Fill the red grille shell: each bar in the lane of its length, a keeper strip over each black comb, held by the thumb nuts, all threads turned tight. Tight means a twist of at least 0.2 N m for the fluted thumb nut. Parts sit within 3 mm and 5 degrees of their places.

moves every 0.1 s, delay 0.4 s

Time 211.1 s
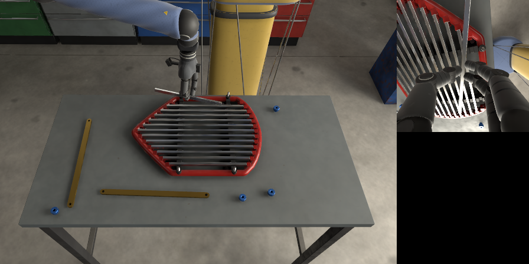C554 R498731469499599489525511596003t500487676i515513678m485513678e397613464

R504513503e494511510
hold
R501499501
hold
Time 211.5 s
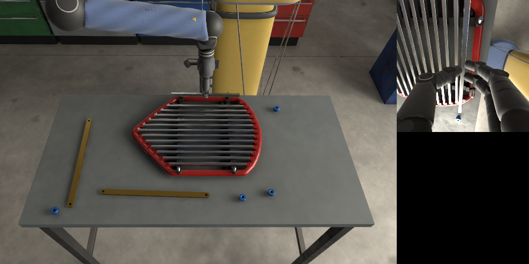C554 R515736475502599487502513599003t500487676i515513678m485513678e416624448

R502499501
R502504501500500501500
R501509501
R501510501500499501500
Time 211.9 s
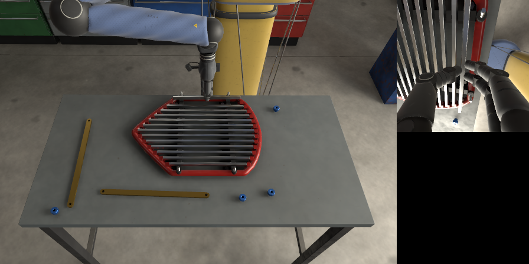C554 R515740476502599486500514599003t500487676i515513678m485513678e416627449

R501508502
R501505501
R500502501
R500500501
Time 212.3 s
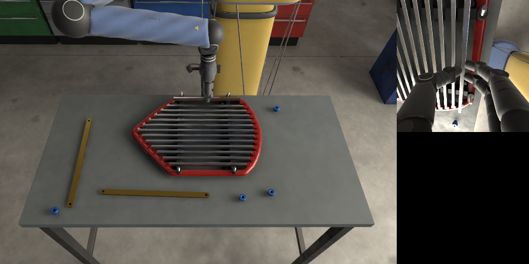C554 R516742475501599486500514599003t500487676i515513678m485513678e417628449

R499499501
hold
hold
hold
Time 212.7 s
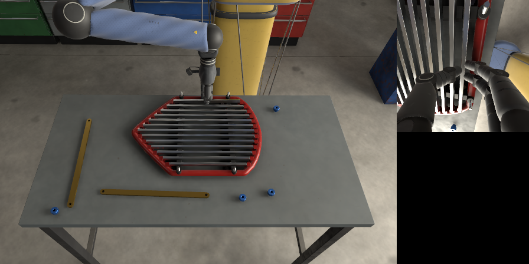C554 R515745475501599486499514599003t500487676i515513678m485513678e416630451

Rt500514494i500488495m500488495
Rt500499500i500499500m500499500
Rt500499500i500501500m500501500
R501499501t500498500i500502500m500502500
hold
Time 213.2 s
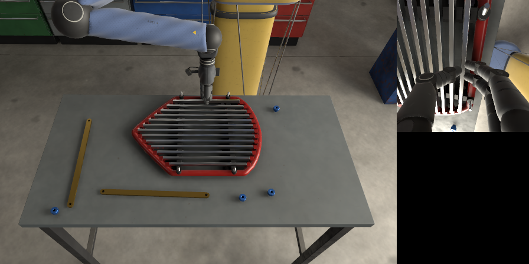C554 R515746475501599486499514599003t500487676i515513678m485513678e415630452

hold
R501499501t500498500m500500499
Ri500500499
hold
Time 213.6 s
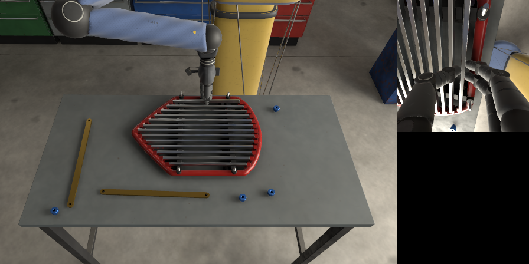C554 R515745476501599486499514599007t500485676i515515678m485515678e415630452

Rt500498501
R501498501
R501496502
R501493502t500498500
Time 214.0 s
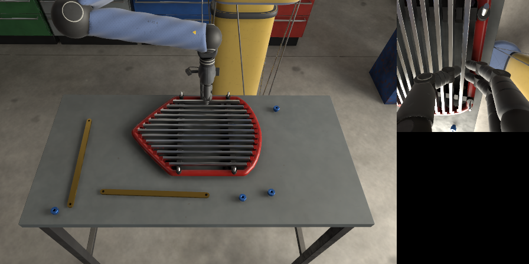C554 R515746476501599486499514599008t500485675i515516678m485516678e415630452

R502490502t500498500
R500485498503500501500t500499500i500501500m500501500
R497480491507500501500i500501501
R496478487509500501500
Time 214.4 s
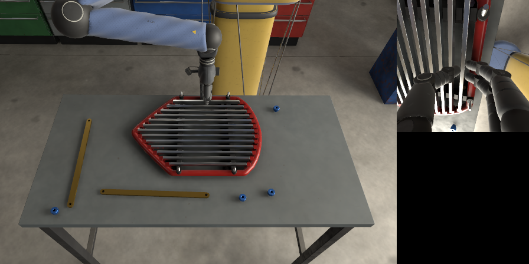C554 R515745476501599486499514599009t500483676i515515677m485516677e415630451

R496479487509500500500e487466501
R497484491507500500500t500500501e492470499
hold
hold
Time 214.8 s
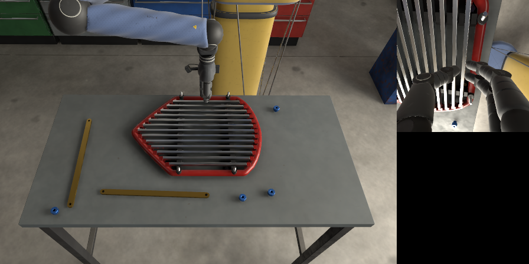C554 R514740474500600491499509600012t500482676i515516678m485516678e415625450

hold
R501499500
hold
hold
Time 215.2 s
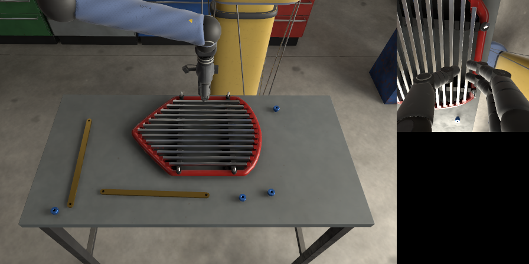C554 R512734470500600500499500600012t500482677i515517678m485516678e413614448

hold
hold
R501500501
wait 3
Rt500496501i500504501m500504502
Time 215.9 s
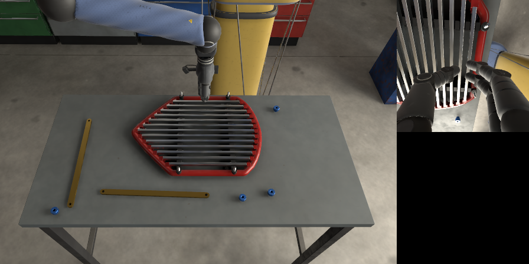C554 R512734470500600500499500600012t500482677i515517678m485516678e412614449

Rt500479506i500521505m500521506
Rt500454507i500544506m500544507
Rt500439500i500562500m500558501
Rt500450494i500548495m500548495
Ri500531493m500532493
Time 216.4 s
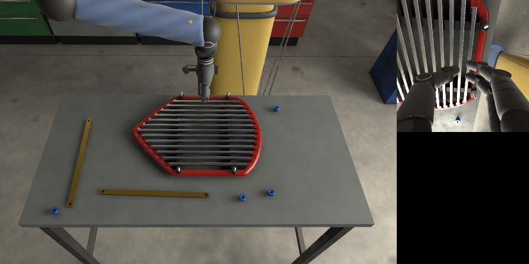C554 R512734470500600500499500600017t500479678i515519679m485519679e412615449

Rt500488495
Ri500506498
Rt500498499m500502499
R499499496t500508500i500492500m500492500
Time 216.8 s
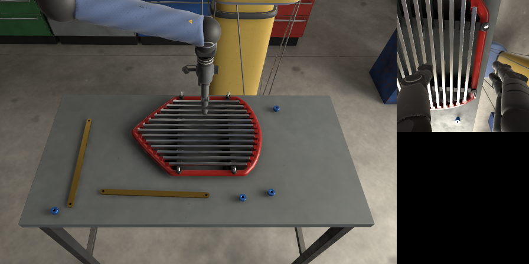C554 R512734470500600500499500600143t500415680i515581681m485580682e412615449

R494499486t500513500i500488500m500488500
R489498474t500511499i500489499m500490499
R484498464500501500500t500509499i500490499m500491499
R480498457t500507500i500489500m500490500e480483517
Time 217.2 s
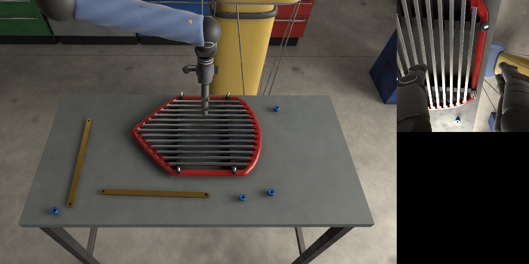C554 R512734470500600500499500600152t500408677i515590678m485590679e412615449

R479499453t500506500i500488500m500489500
R478498451t500506500i500488500m500489500
R478498451t500507500i500488500m500489500
R478498451499501501500t500507500i500488500m500489500e490490508
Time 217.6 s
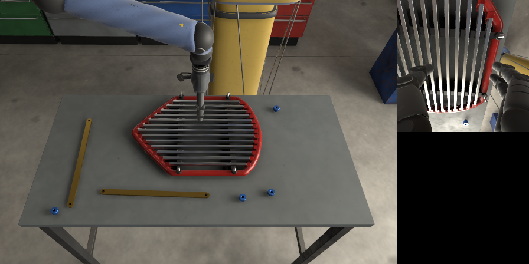C554 R506734457500600500500500600128t500424676i515574678m485575678e407611453

R479498452t500508500i500488500m500489500e494490504
R478498452499501500500t500509500i500488497m500489500e497491503
R478498451t500509500i500488492m500488496
R478498451499501500500t500509500i500487486m500488491
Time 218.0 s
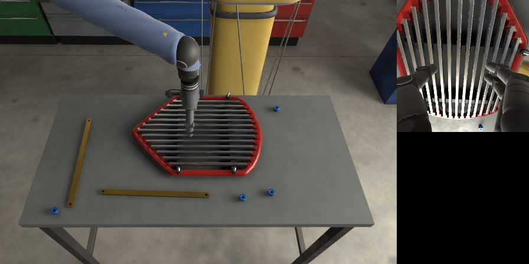C554 R497734436500600501500499600105t500432677i515559678m485561678e401606458

R478498452t500509500i500488486m500487484
R478498452t500510497i500489490m500489486
R478499452t500512490i500490496m500490492e508497491
R479499452499501501500t500512486m500490497e510495488
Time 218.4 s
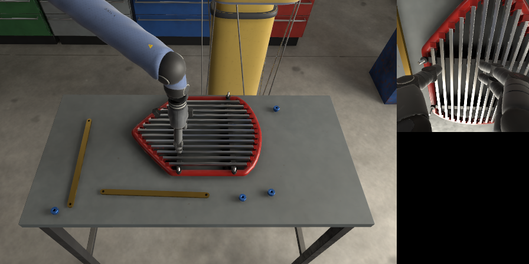C554 R487734415500600501501499600078t500443677i515542672m485545676e400602458

R479498452t500512486i500495500m500489499
R479499453t500510492i500495500m500494500
R480501456t500507496i500495500m500496500
R485507465t500506499i500497500m500498500
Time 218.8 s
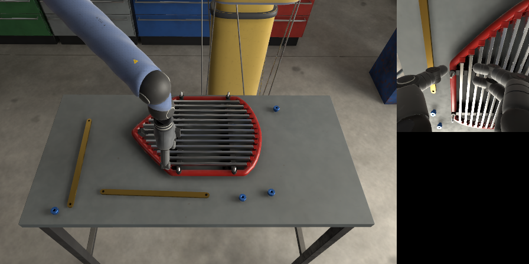C554 R478734394500600501502499600049t500457670i515528660m485531661e402600456

R490512478t500505500
R496511490t500507500
R498505497499501501500t500504499i500498499m500498499
Rt500503500i500499500m500499500
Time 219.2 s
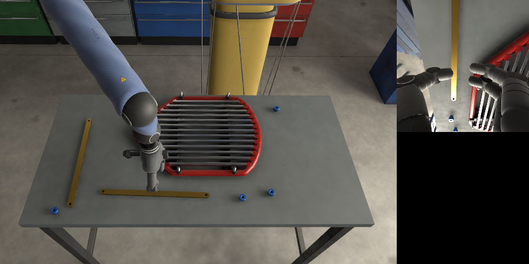C554 R469735374500600501503499600030t500470659i515522660m485522660e407600450

Rt500502499i500498499m500498499
R502498502t500504498i500496499m500496499
R502506502t500501500i500501500m500501500
R501521501m500502501
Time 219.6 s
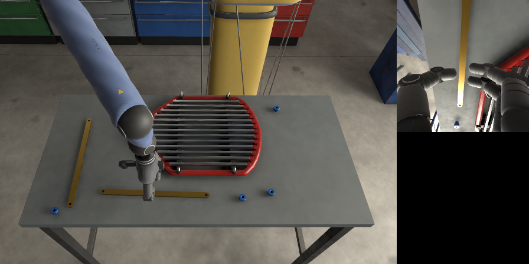C554 R466739370500600501504499600022t500476658i515521660m485521660e411602448

R501532501e509518496
R501533501499500499500e509517495
R501527501e507516497
R501519502
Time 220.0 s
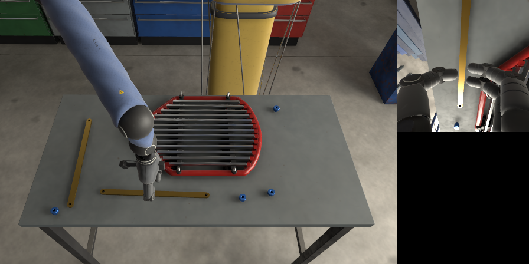C554 R467741370500600500504500600018t500478658i515519659m485519659e411603448

R501511502
R502507502
R502503501
R501502501
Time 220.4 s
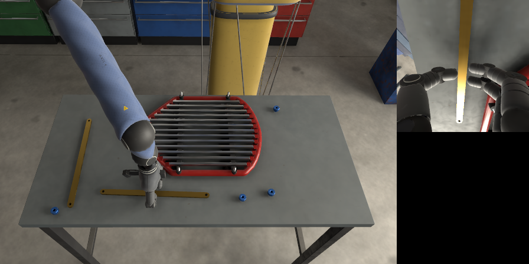C554 R467755370500600500504500600020t500478658i515521660m485521660e414609446

hold
Rt500500501i500500501
Rm500501501
Ri500496501m500496501
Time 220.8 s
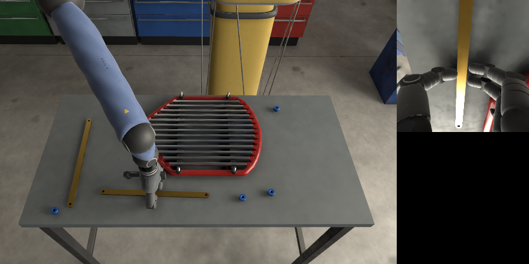C554 R467757370501600500504500600020t500478658i515521659m485520659e415612446

hold
R501502501i500496501m500496501
Ri500496500m500496500
Ri500501500m500500501
Rt500507497i500496498m500496498
Rt500513493i500491495m500491495
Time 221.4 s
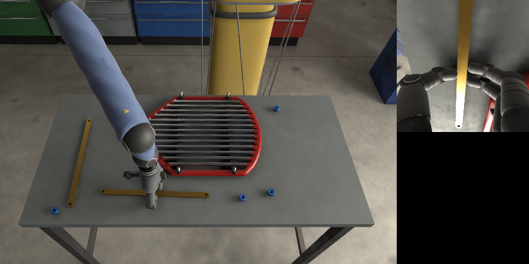C554 R467757370501600500504500600018t500478658i515518659m485518660e415612446

Rt500517490i500486493m500486493
Rt500516491i500487494
Rm500486494
hold
Ri500487494
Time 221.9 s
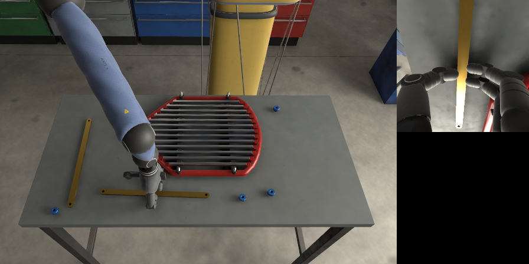C554 R467758370501600500504500600013t500480657i515516658m485517658e415612446

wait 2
R501498501
R501495501
R501491501
R501487501t500517490i500485493m500485493
R501482501
R501477501
R501468501
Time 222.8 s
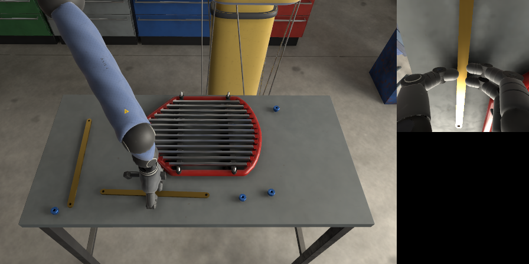C554 R467757370501600499504500600013t500480658i515516659m485516659e415612446

R503463503
R509460507500505500500
R517462515501510500500t500519488
R525472522501515500500e498491500
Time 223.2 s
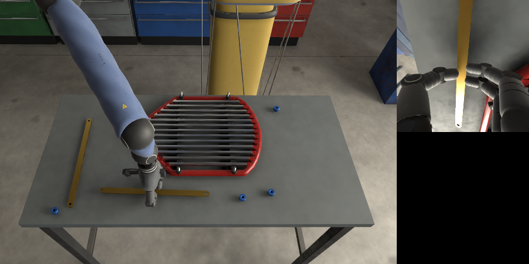C554 R467752370501600499504501600012t500480659i515515660m485515660e413609447

R532485528501518500500
R534495531501519500500
R534497529501519500500
R534498530501519500500
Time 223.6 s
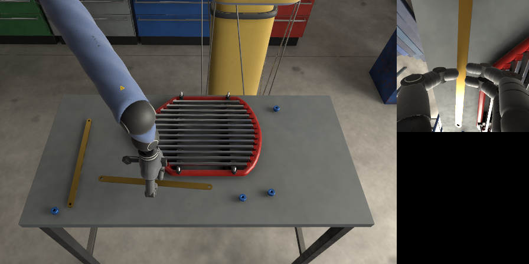C554 R470737373501600499511501599012t500480659i515515660m485515660e409602450

R534498530501520500500
R533498530501520499500
R533498530501519499500
R533497530500519500500e507507495
